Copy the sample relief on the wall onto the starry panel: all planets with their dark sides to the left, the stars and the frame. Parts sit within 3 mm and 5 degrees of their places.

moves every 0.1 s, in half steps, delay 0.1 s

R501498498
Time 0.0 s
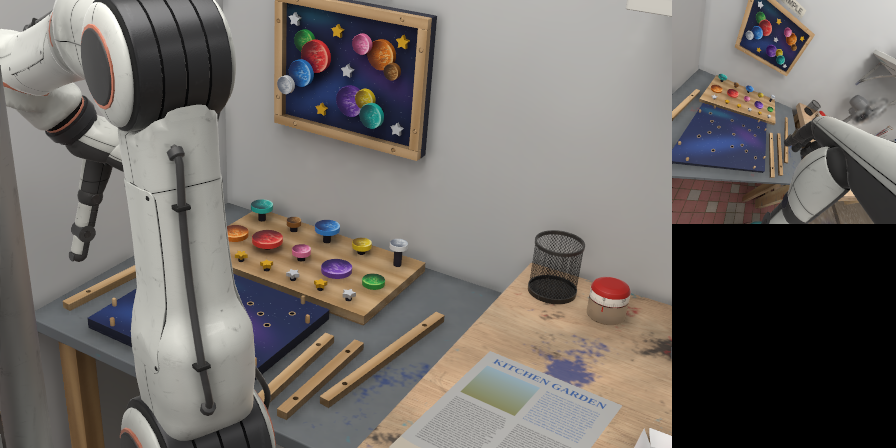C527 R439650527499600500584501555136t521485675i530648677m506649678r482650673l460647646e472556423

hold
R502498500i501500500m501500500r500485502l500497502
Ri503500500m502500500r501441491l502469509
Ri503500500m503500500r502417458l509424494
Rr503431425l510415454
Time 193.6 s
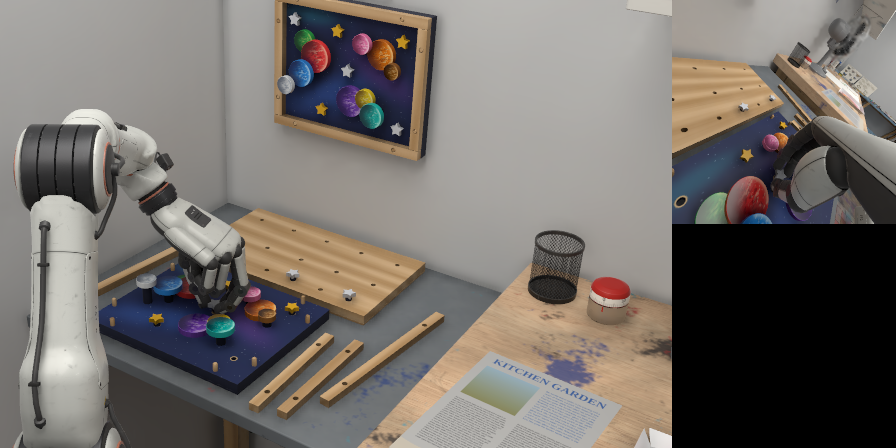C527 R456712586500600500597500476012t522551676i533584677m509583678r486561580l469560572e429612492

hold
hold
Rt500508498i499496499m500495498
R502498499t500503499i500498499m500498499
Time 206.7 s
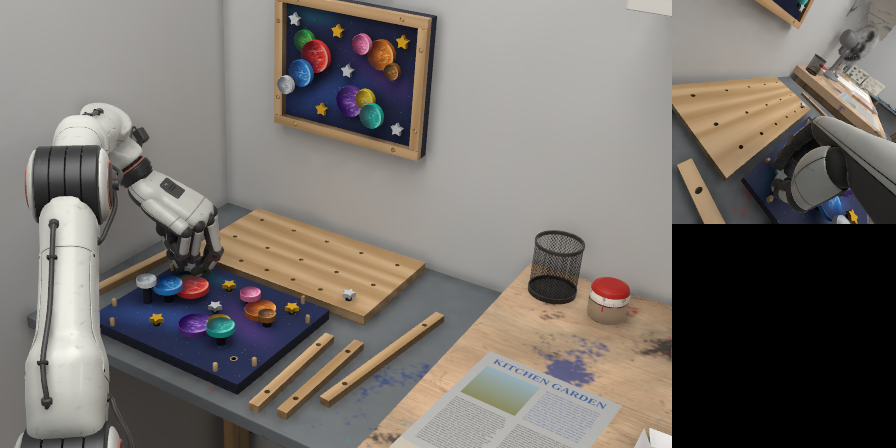C527 R441713617501600507597501477012t521550677i533584678m509583677r486561579l469559572e422628516

hold
Rt500505499i500499500m500497499
R494504499t500501500i500499500m500499500
Rt500499500i500501500m500501500
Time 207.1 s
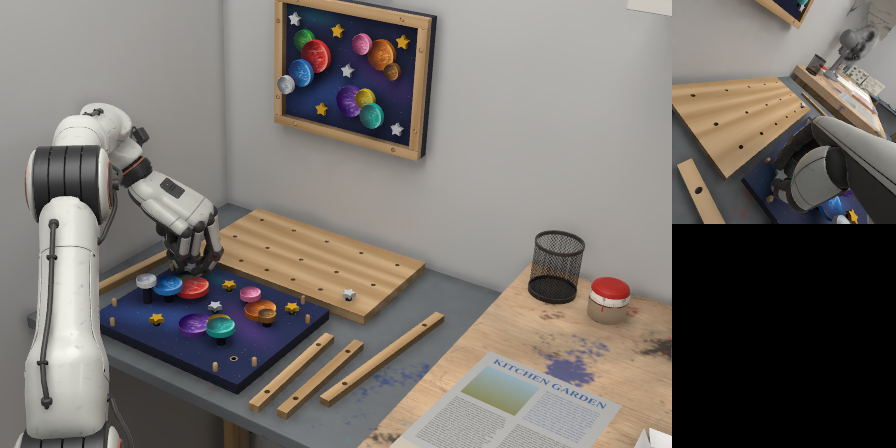C527 R441713617501600507597501477013t521549677i534584678m509583678r486561579l469559572e422628516

Rt500499500i500502500m500502500
Rt500498500i500503500m500502500
Rm500502500
Ri500501500
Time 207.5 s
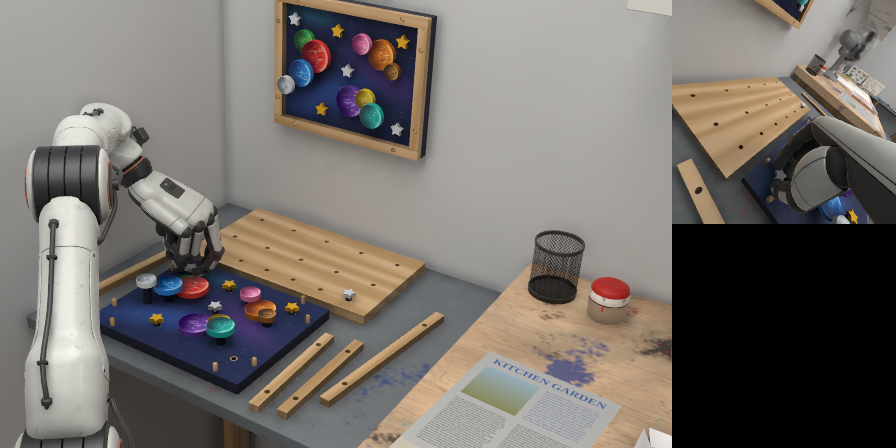C527 R441713617501600507597500477017t521547677i534586678m509585678r486561579l469559572e422628516

Rr500499502l500499502
Rt500497500i500502500m500503500r500497509l501497508
Rr500498506l501498505
Rr500499504l501498508
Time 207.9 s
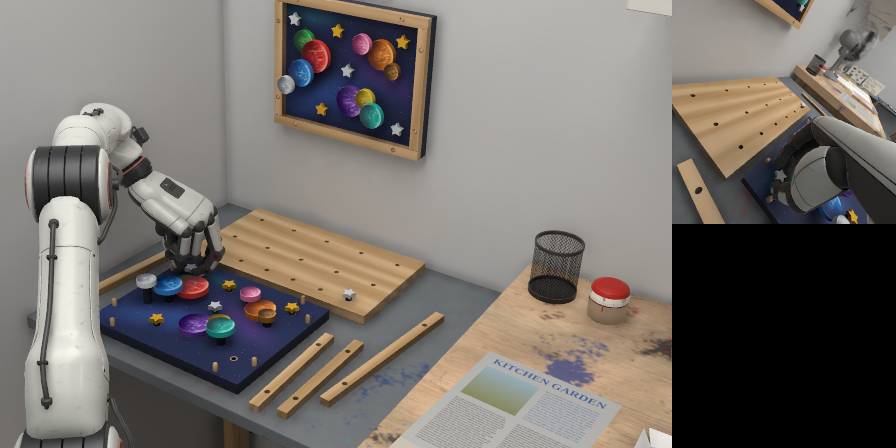C527 R441713617501600507597500477021t521546677i534588678m509588678r486558585l469557577e422628516

Rr500500503
R494502499l501499504
R494496499t501497500r500500503
R493490500r500500503
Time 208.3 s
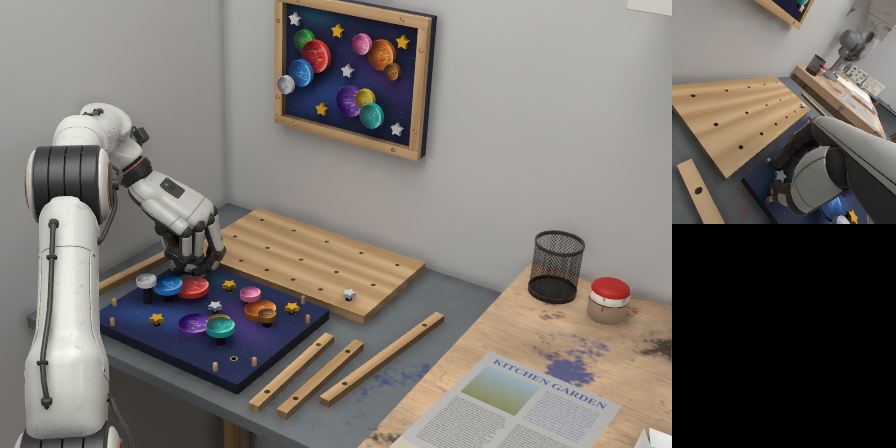C527 R441713617501600507597500477022t521545677i534589678m509589678r486558589l469556583e422628516

R493480500t500497500
R500472500r500499502
R521470495501496502500t499500500l500500501
R552474483500496500500t500501500r500499502
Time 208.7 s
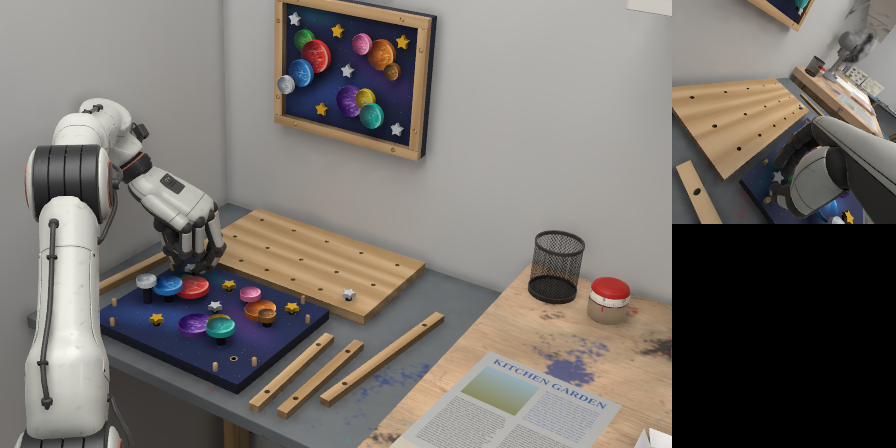C527 R442710617501600506597500477025t522542677i534589678m509589678r486558592l470555583e423628515

R583476472500494500500
R600476468503490500500t500501500i500499500
R603480466503488500500t500505499i500497499m500498499r500500499l501500499
R605484464502486499500t500501500i500499500m500499500r499500500l501500501
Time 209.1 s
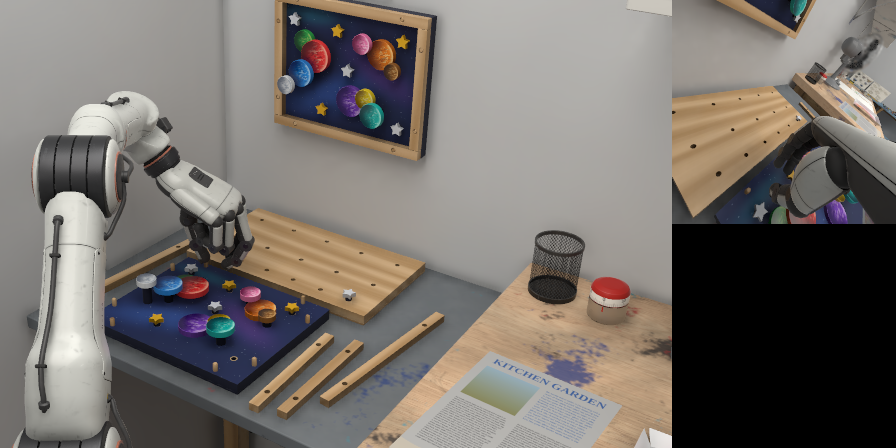C527 R457705613500600507598501482024t521543677i534589678m509589678r486557593l470555584e429621508

R603490466502486499500r500500501
R603494466502484499500l500500501
R602498467503484498500
R597498467503484498500
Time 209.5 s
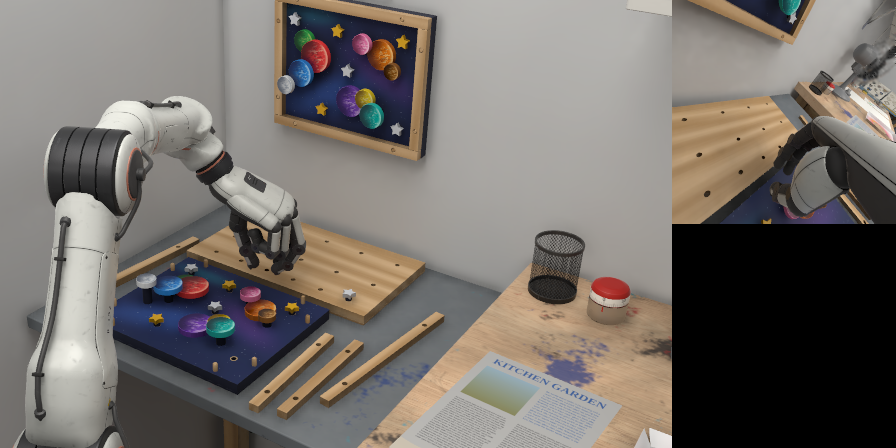C527 R482703605499600508600501495022t521545677i534588678m509588678r486557594l470555585e438614496

R593500468503486498500
R583502472503488498500
R574504476502490499500
R558504481502494499500
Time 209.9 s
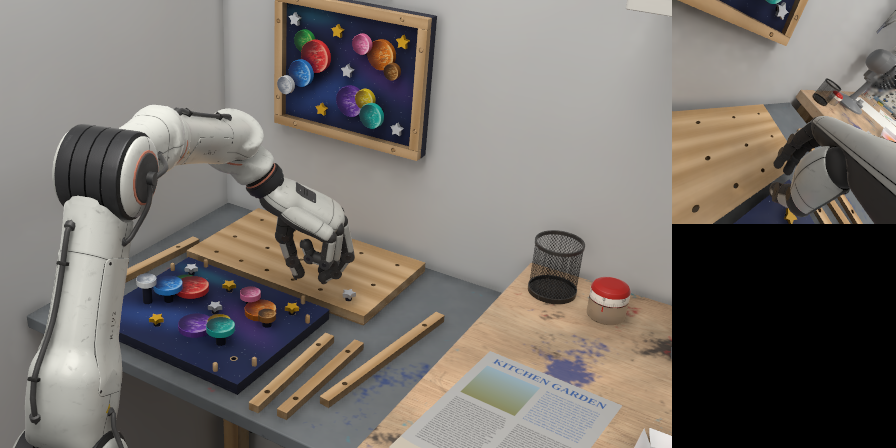C527 R500704600499600509600501505022t521544677i534588678m509588678r486557594l470555585e442612491

R540504486
R520500490500498497500
R511500495
R502498496
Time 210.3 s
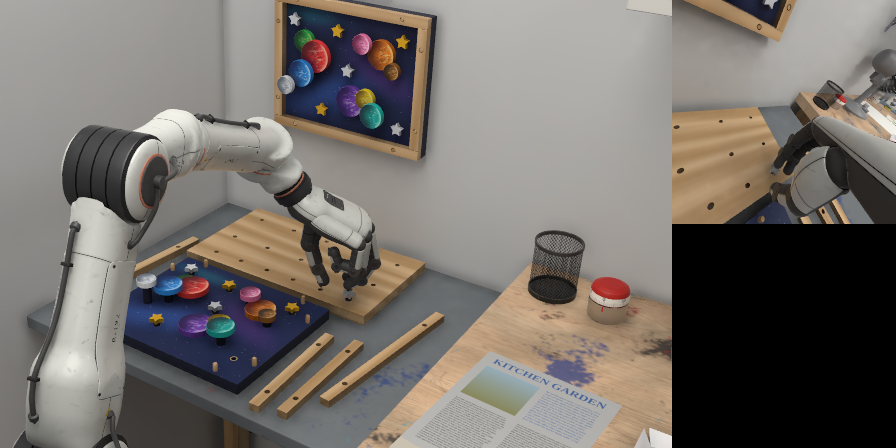C527 R509705597498600509600501509022t521544677i534588678m509588678r486557594l470555585e444612490

R499498498
hold
hold
R512504503502502499500
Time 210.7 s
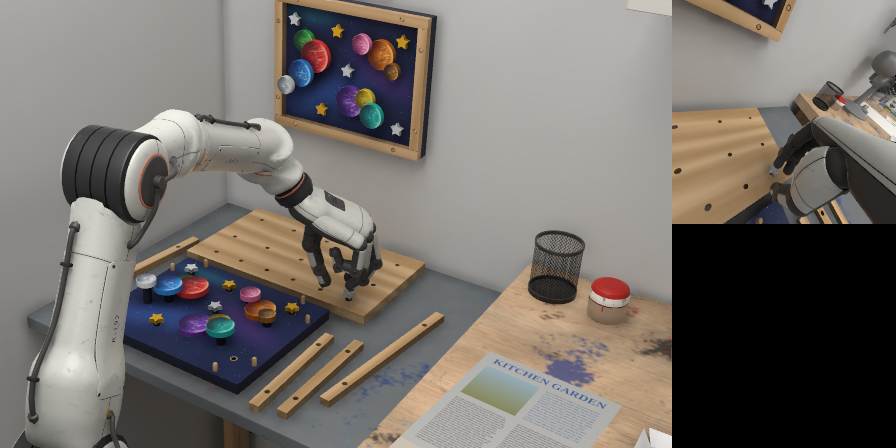C527 R510705597499600509600500509022t521544677i534588678m509588678r486557594l470555585e444612490

R523512511
R523522511
R516526506503502500500
R508522501t500504499i500498499m500498499r500500499l500500499
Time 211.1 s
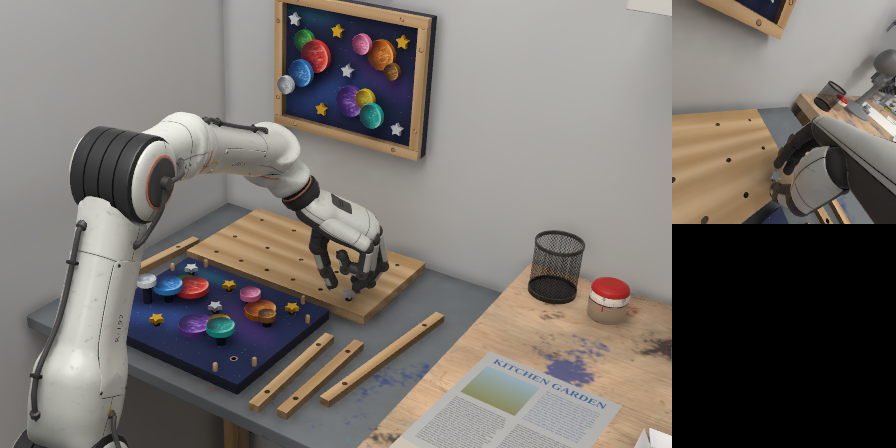C527 R513708599499600510600500508022t521544677i534588678m509588678r486557594l470555585e446614493

R503518498t500502500i500499500m500498500l501500500
R500510497t500504499i500498499l500500499
Rt501507498i499496499m499497499r500501496l501501497
R499498498t501510497i499495499m499496498r500500496
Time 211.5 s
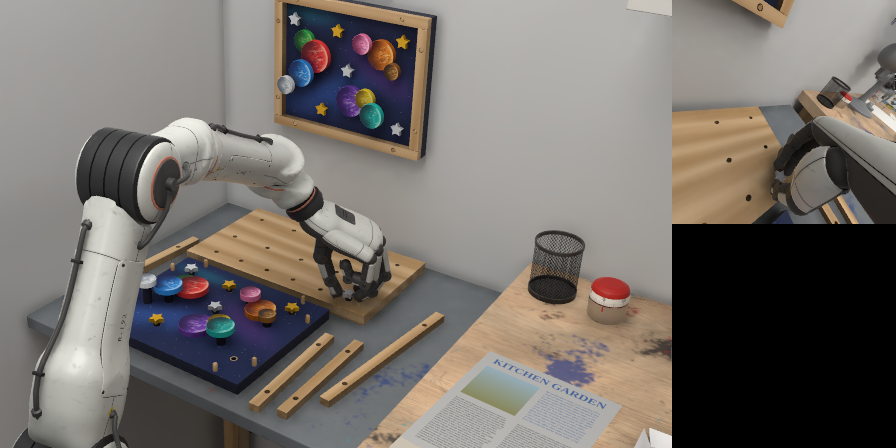C527 R514712600499599511600500507017t521548676i534586677m509586678r486557593l470555584e447614494

Rr500500496l501501496
Ri499495499m500497499r500500496l501501496
Rr500500496
Rt500507498r499501496l500501497
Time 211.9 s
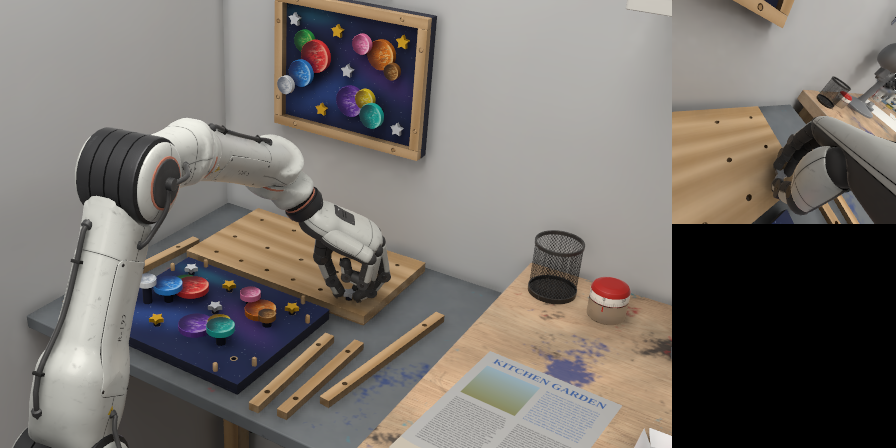C527 R514712600500599511600500507013t522551675i533585678m508585677r486557587l470557579e447614494

Rm500497499r499501496l500500497
Rt501508498i499495498r500501496l500501497
Rr500501496l500501497
R500494497
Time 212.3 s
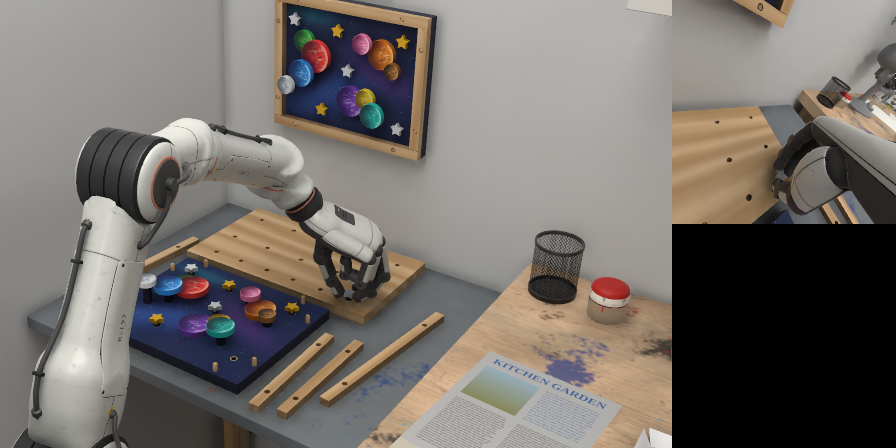C527 R514712600500599511600500507012t521551675i533584677m508585677r486558583l470558575e447614494

R500488497r499502498l500501498
R500480497
R499476498
R500476500r500502499
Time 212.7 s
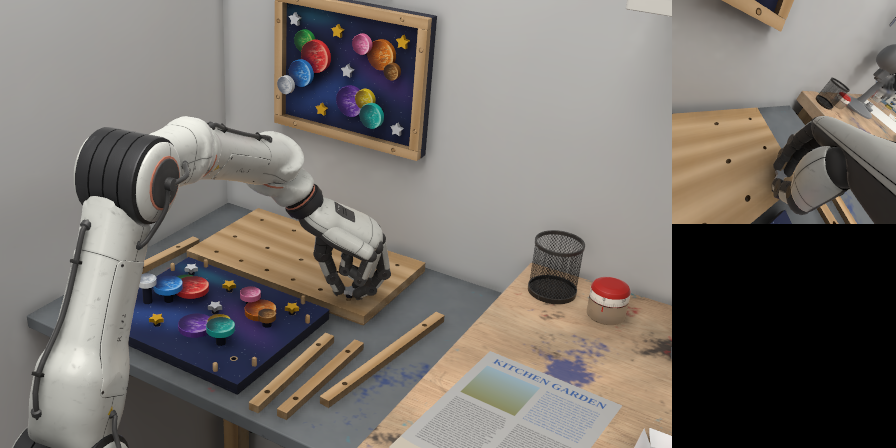C527 R514710600500599511600500507012t521551675i533584677m508585677r486560580l469559573e446614494

R498476497
R490470485
R475462471
R457452454500504500500
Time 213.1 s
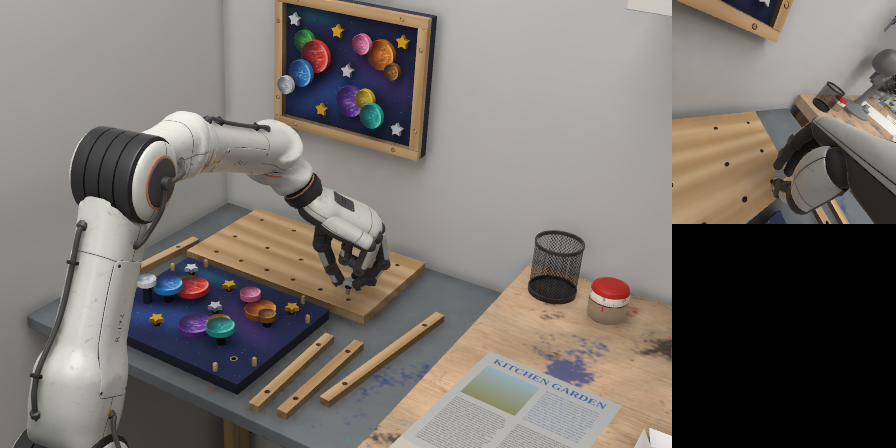C527 R513705599499599511600500507012t521551675i533584677m508585677r486561580l469559572e445613491

R443446440498506501500
R435448433498508501500
R432460428498510501500
R426472425498512501500
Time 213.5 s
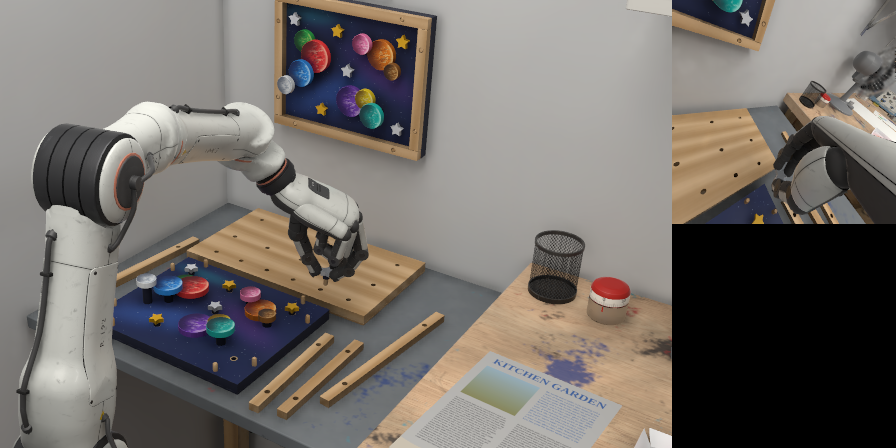C527 R502694587500599512600499503012t521551675i533584677m508585677r486561580l469559572e439607478

R425484423498514501500
R424492421497516502500
R425500423497516502500
R429510425497516502500
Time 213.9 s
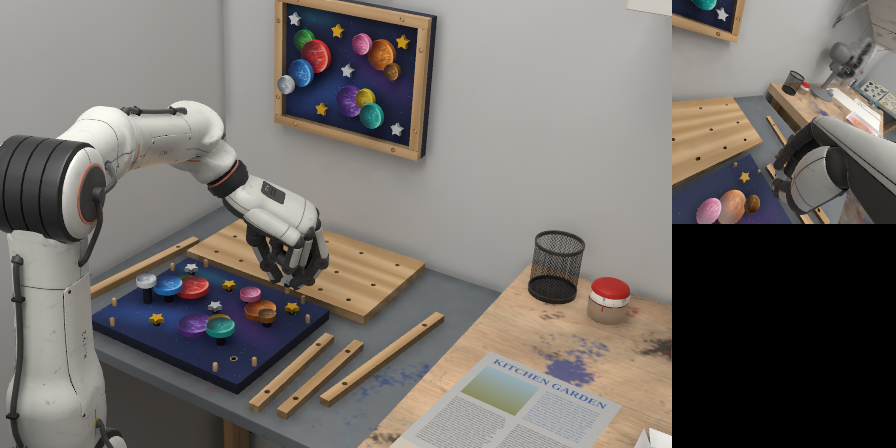C527 R484690569502599512600499491012t521551675i533584677m508585677r486561580l469559572e432604458

R434522432497516502500
R445538444497514502500
R459554456497510502500
R473560470497508502500
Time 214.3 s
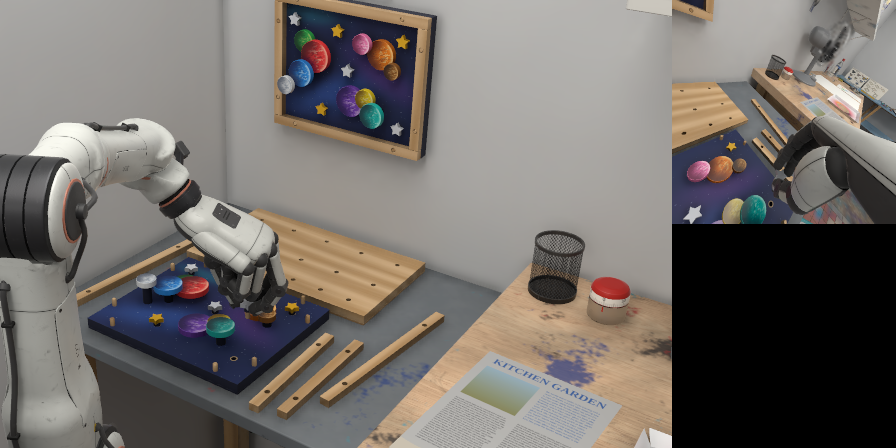C527 R471696556504599512598499480012t521551675i533584677m508585677r486561580l469559572e431604450

R486558483497506502500
R494544492
R498528497
hold
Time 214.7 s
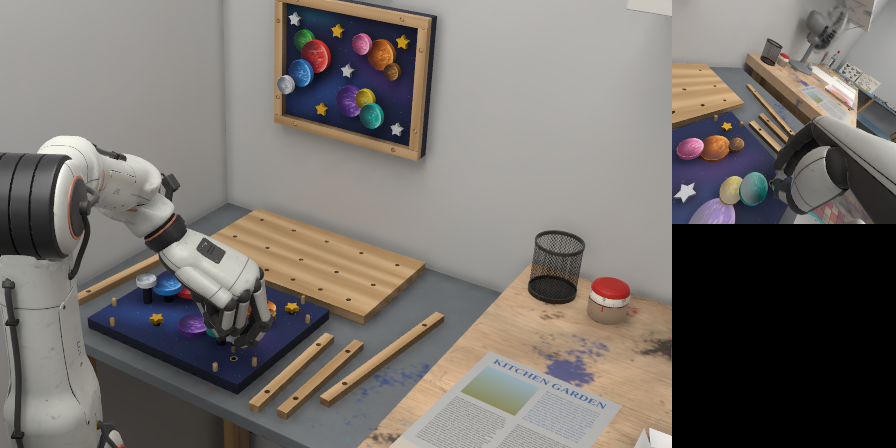C527 R468707553503599511597499477012t521551675i533584677m508585677r486561580l469559572e432604453

hold
hold
R502500499
hold
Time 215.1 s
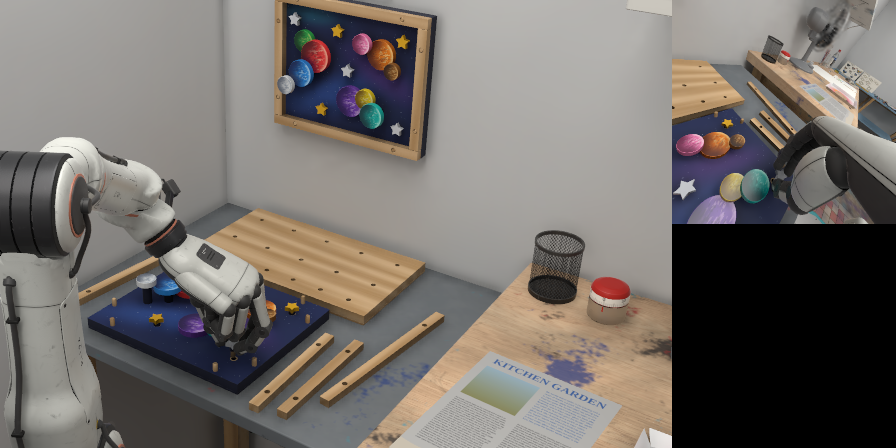C527 R468708552503599510597500477012t521551675i533584677m508585677r486561580l469559572e432604453

R500502500
R500502500
R500502500
R502502499
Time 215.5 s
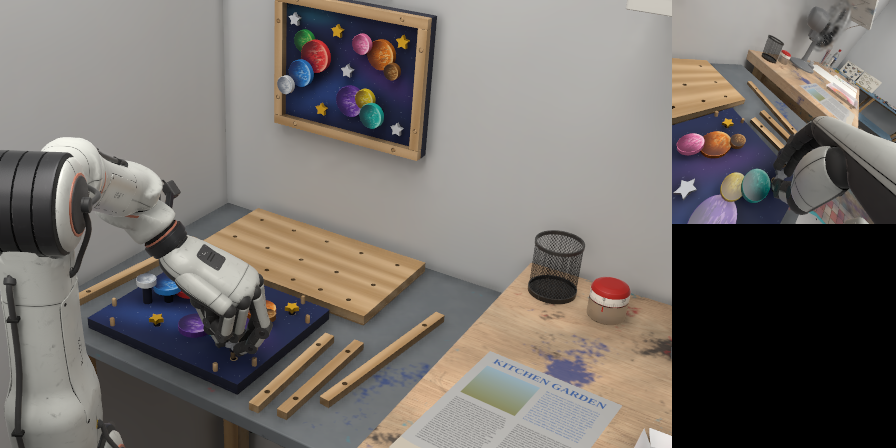C527 R468709553503599510597500477012t521551675i533584677m508585677r486561580l469559572e432604454

R502502499
R502504499
R500504500
R499504498
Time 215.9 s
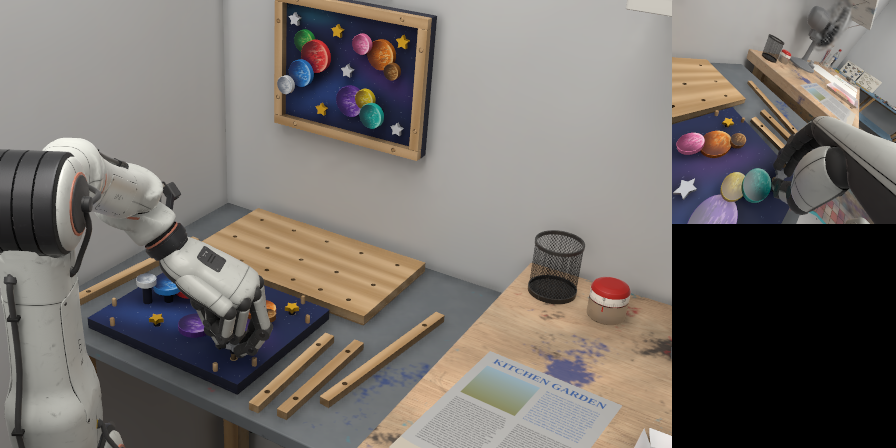C527 R468710553503599510597500477012t521551675i533584677m508585677r486561580l469559572e432604454

R500506497
R500508497
R500508500
R500508500
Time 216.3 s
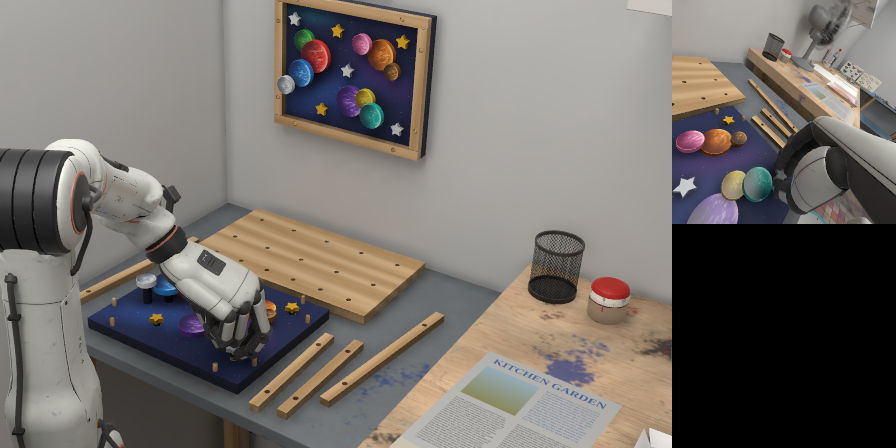C527 R468711553503599510597500477012t521551675i533584677m508585677r486561580l469559572e432604455

R502508499
R500508497
hold
hold
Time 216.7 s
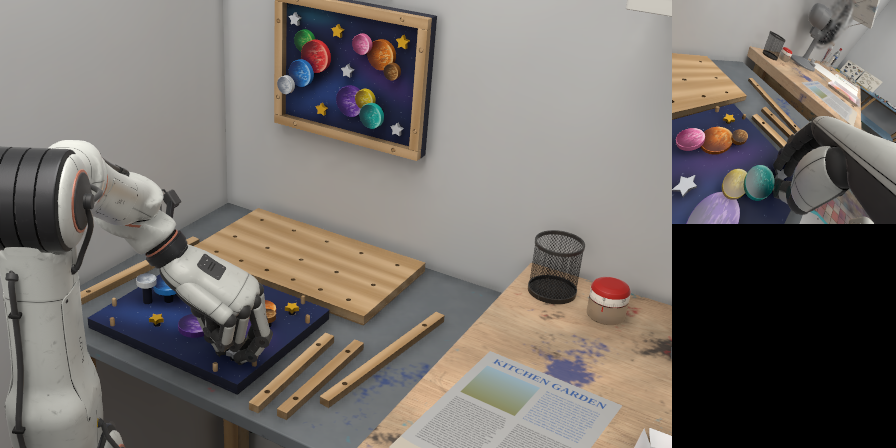C527 R468713553503599510597499477012t521551675i533584677m508585677r486561580l469559572e432604456

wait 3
Rt500504499i500497499m500499500
Rt499500500i500499500m500499500
Rt500499500i500501500m500501500
Rt500498500i500502500m500502500
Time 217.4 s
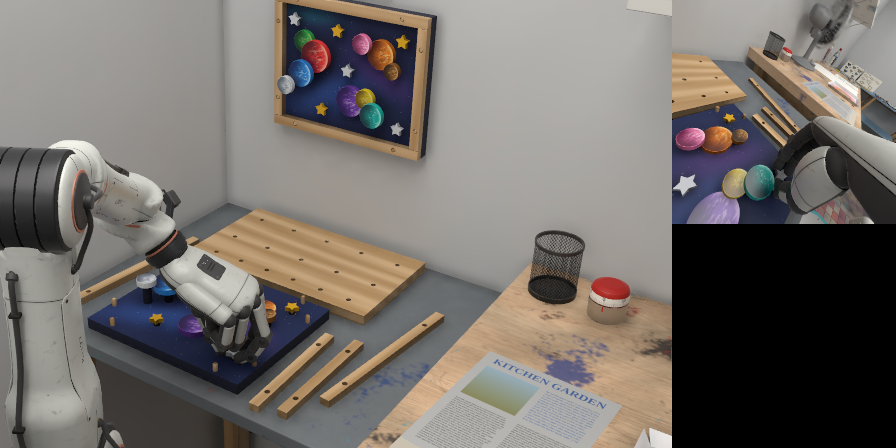C527 R468713553503599510597499477013t521550675i534584677m508585677r486561580l469559572e432604456

Rt500498500i500503500m500503500
R502498499
hold
Rm500501500
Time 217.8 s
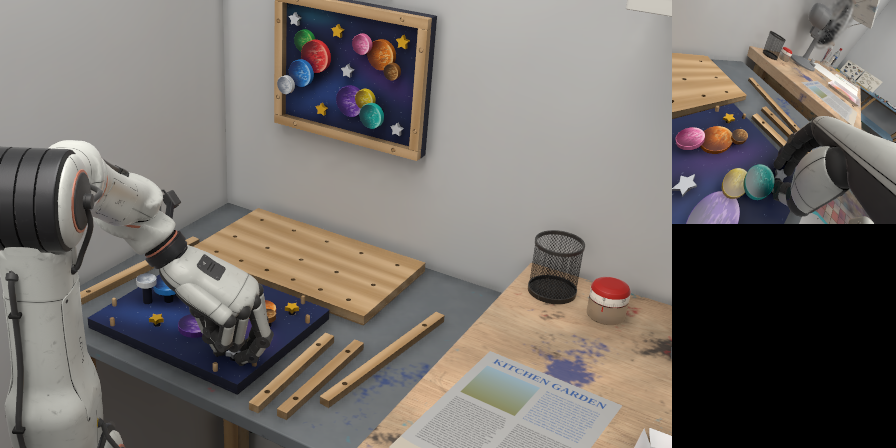C527 R468713552503599510597500477018t521548676i533587677m508587677r486561580l469559572e432604456

R500496500
R500490500
R502484499t500498500m500501500r500498503l501498503
R502478499t501497501i500502501r500496505l501496504
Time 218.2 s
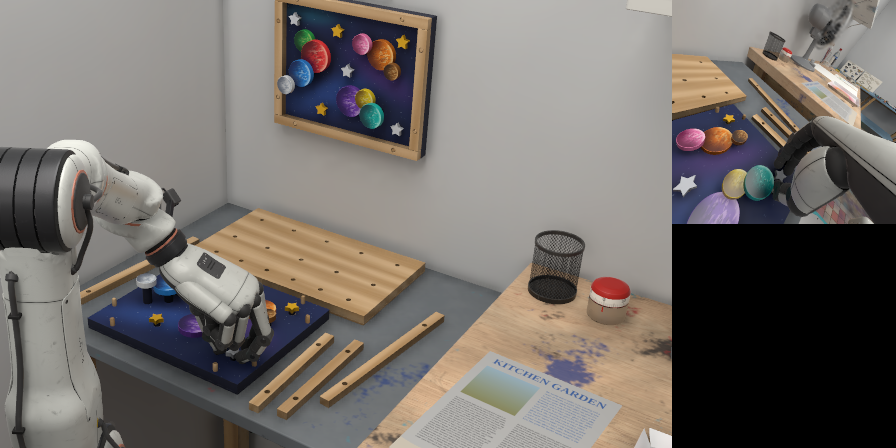C527 R468712553503599510597500477019t521548675i533588677m509588677r486561580l469559572e432604455

R512478499500504503500i500501501m500500501r500497514l501497512
R529484499496512505500
R556492496494520509500l500501505
R585498496494526512500l500500501
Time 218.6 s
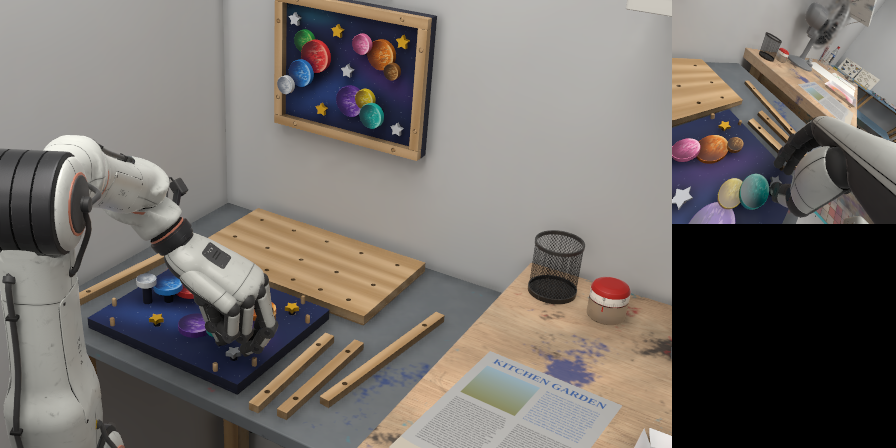C527 R471708552501600509596501473023t521545676i533589678m509589678r486557592l470555583e432604455

R594502494494530512500
R580508495494526509500
R555512495496520505500
R530516498498512501500
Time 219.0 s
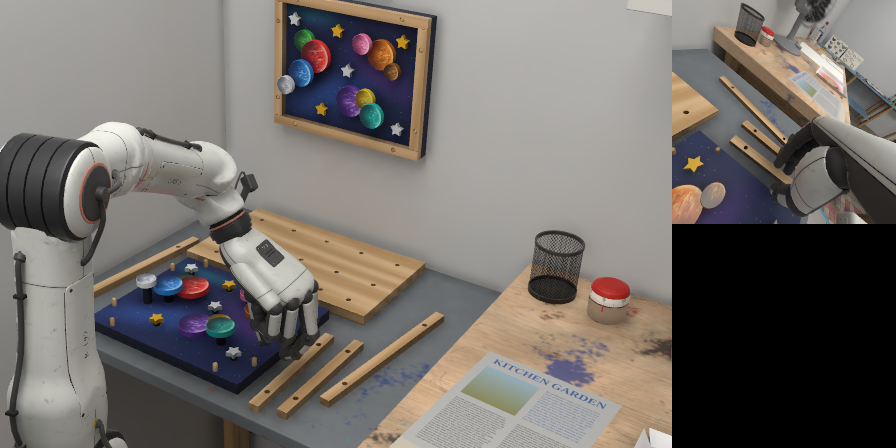C527 R488708551493600505589508455023t522545676i533589678m509588678r486557594l469555584e434605466

R513512498500506500500
hold
hold
hold
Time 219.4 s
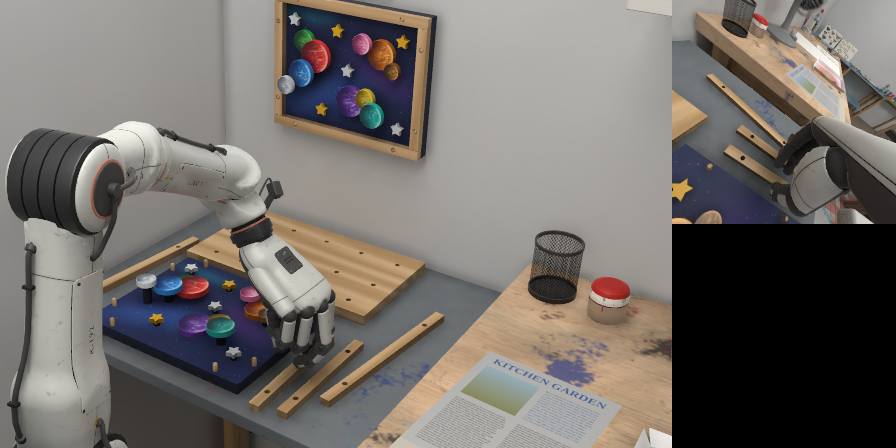C527 R492711551492600505586510449023t522545676i533589678m509588678r486557594l469555584e436605470

R502512499
R504524499499498498500
R503532498
R500530497
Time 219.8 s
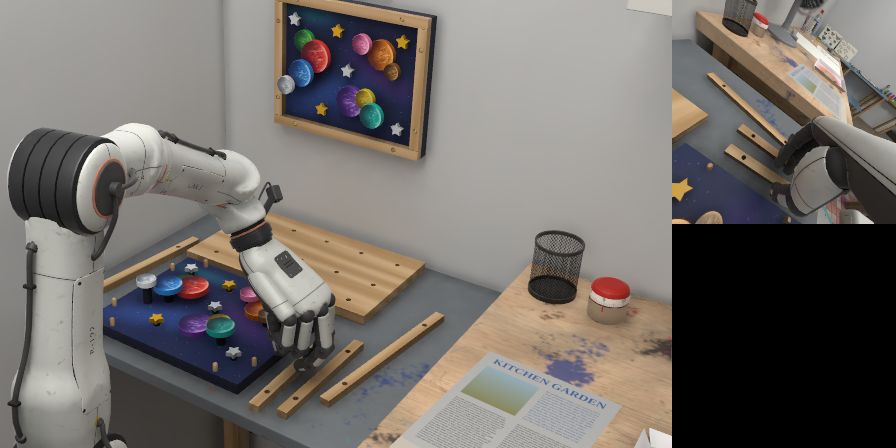C527 R493714551492600504586509450023t522545676i533589678m509588678r486557594l469555584e437605471

R500520497498500494500
R502508499495500489500
R502502499495500489500m501502501
R502500499497500492500m501502501
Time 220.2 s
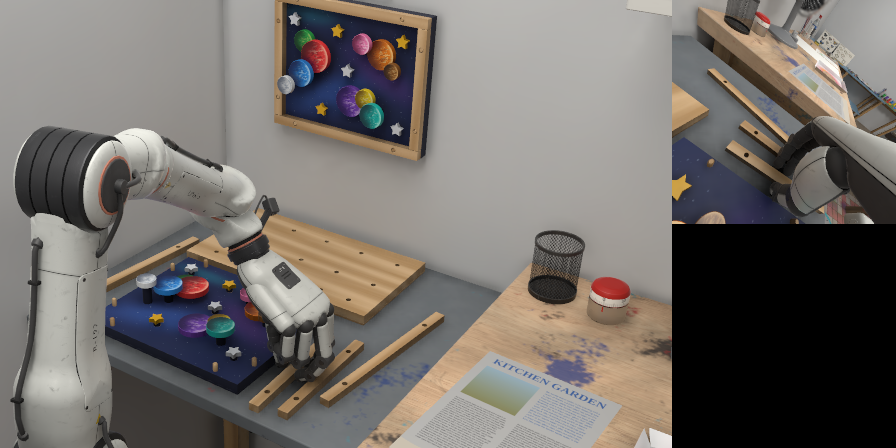C527 R493718551497600502586504450022t522545676i533589678m508587677r486557594l469555584e437606474

R500500497498500497500
Rm500501500
hold
Rt500502500i500498500m500499500
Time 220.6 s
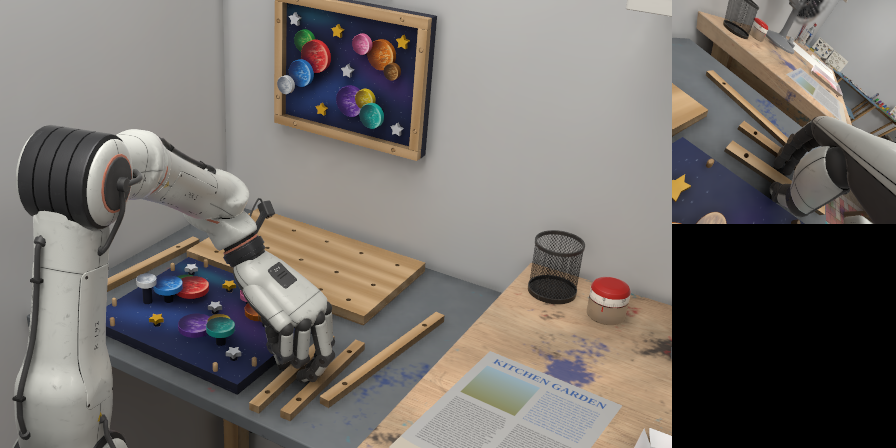C527 R494718551500600500586500450023t522544676i533589678m509588678r486557594l469555584e437606475

Rt500504499i500497499m500497499r500500499
R502500499t501509498i499495499m499495499r500500496l501501497
Rt501514496i499493497m499493497l501501496
Rt501515496i499493498m499493498r500500496
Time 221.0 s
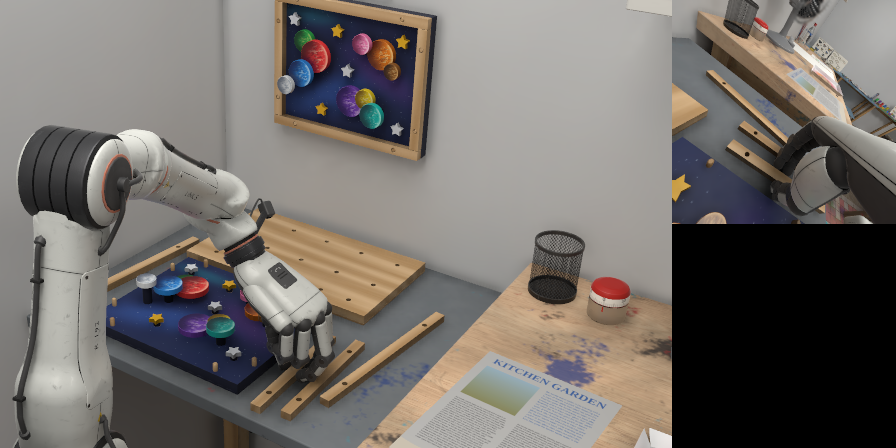C527 R494718551500600500586500450016t522548676i533586678m509586677r486557593l470556584e437606475

Rt501513496m500494497r500500496l501501496
Rt501513496i499493498r500500496
Rt501513496i499492498m500493497r500501496l501501497
R499498498r500501496l500501497
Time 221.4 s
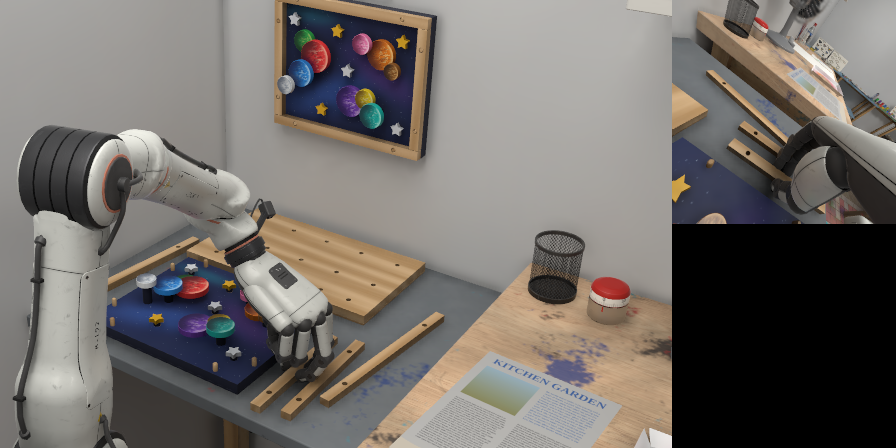C527 R494718551500600500586500450013t522550675i533585677m509585677r486557587l470557578e437606475

R499494498r500501496l500501497
R499488498
R502478499r499501497l500501497
R500472500
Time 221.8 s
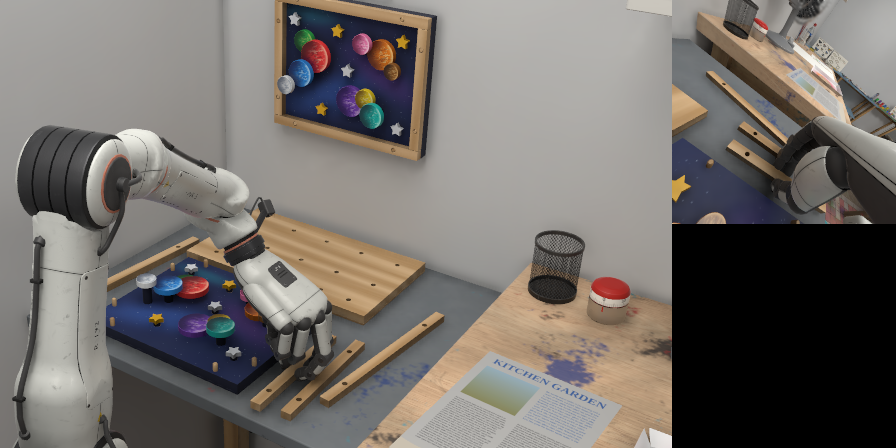C527 R494717551500600500586500450013t522550676i533584678m509584677r486558583l470558575e437606475

R494468509r499502498
R488464521
R484456536500502500500
R479454547r500502499
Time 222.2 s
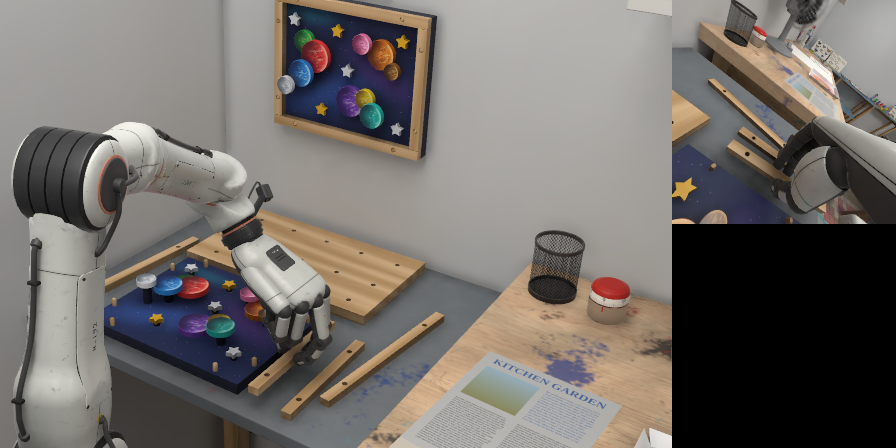C527 R492711553500600500586500450013t522550676i533584678m509584677r486560580l469559573e436606473

R478470548500502500500
R480492541500502500500
R487506527500502500500
R494510512
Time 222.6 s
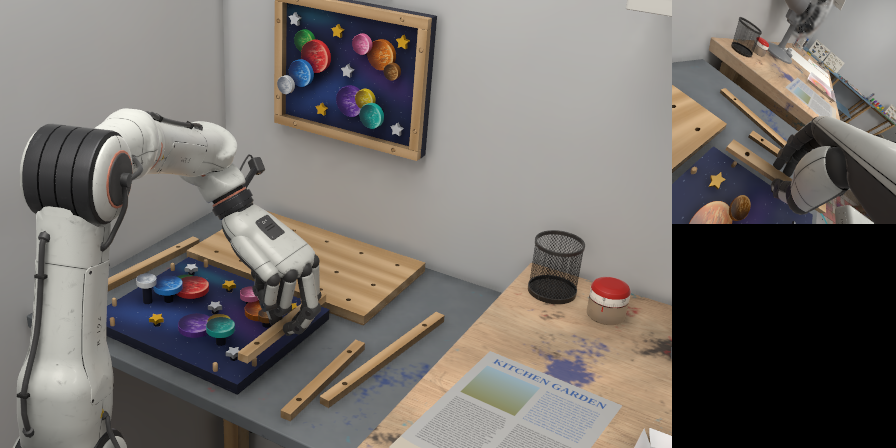C527 R488704563500600500585499448013t522550676i533584678m509584677r486561580l469559572e437608480

hold
R499500498501500502500
hold
hold
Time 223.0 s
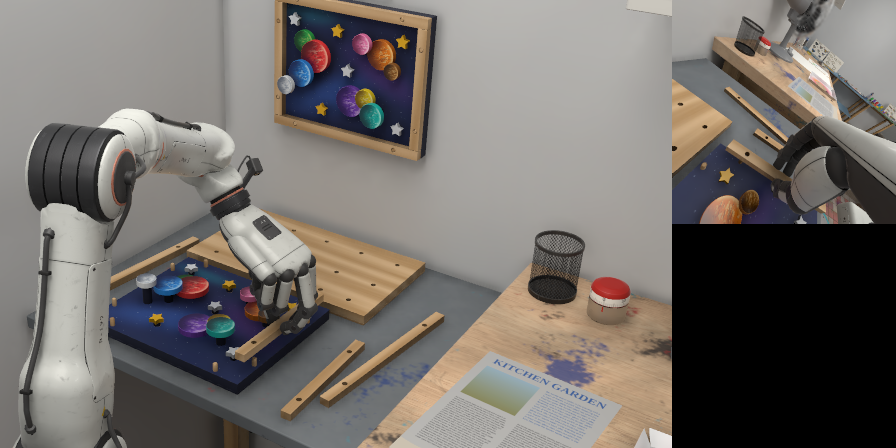C527 R487706565500600500585500447013t522550676i533584678m509584677r486561580l469559572e437608482

R502500499
hold
R503502498503500500500
R503506498
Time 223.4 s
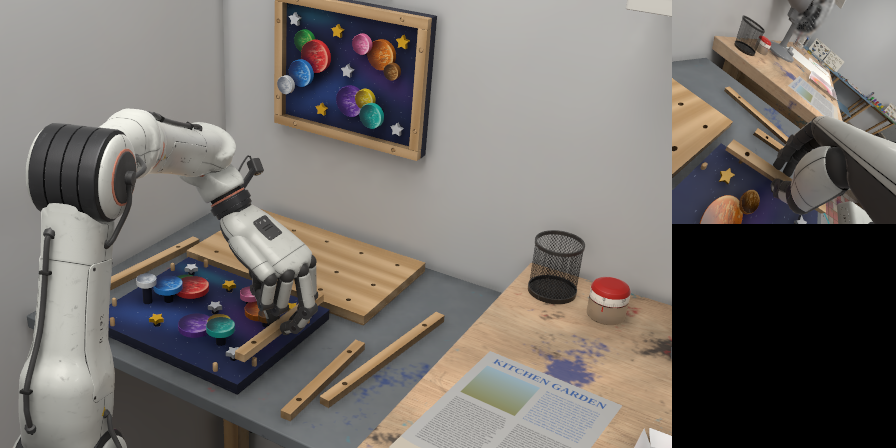C527 R487706565500600500585500447013t522550676i533584678m509584677r486561580l469559572e437608482

R500510497
R499510498
R499510498
R500508497
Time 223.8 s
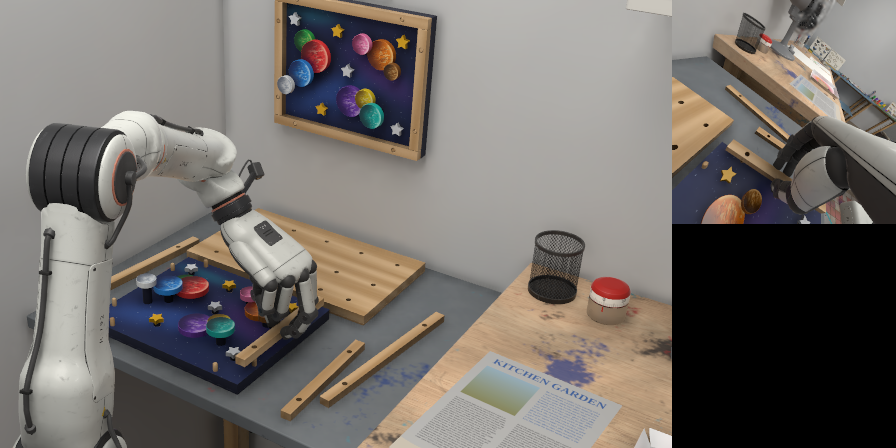C527 R487709565500600501585501447013t522550676i533584678m509584677r486561580l469559572e437608482

R500504497
R502502499
R502504499
R500506497
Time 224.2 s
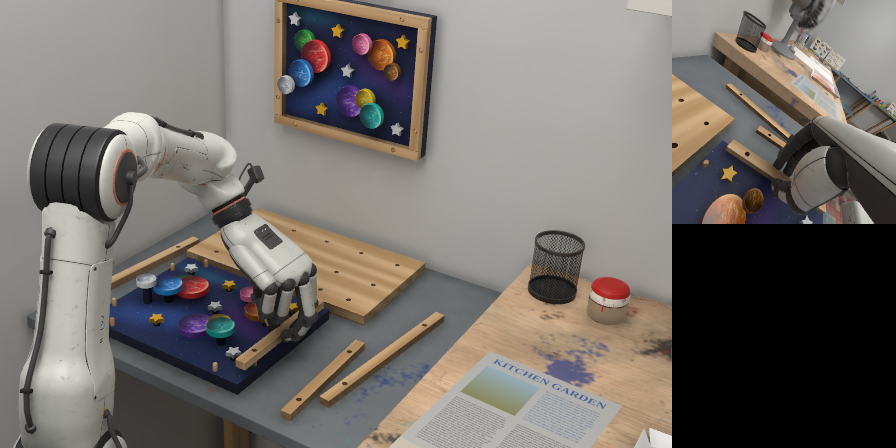C527 R487710565500600501585501447013t522550676i533584678m509584677r486561580l469559572e437608483

R500508497
R500510500
R500506500
R500504497
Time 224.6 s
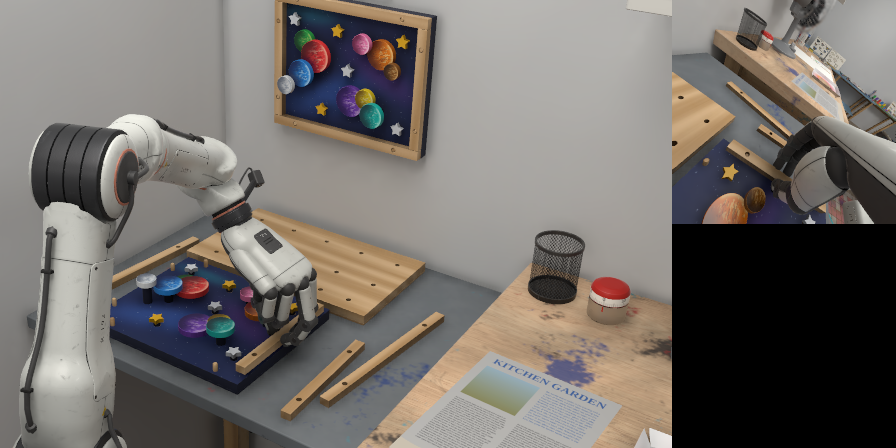C527 R487712565500600501585501447013t522550676i533584678m509584677r486561580l469559572e437609484

R500506497500500500500
hold
R500500500
hold
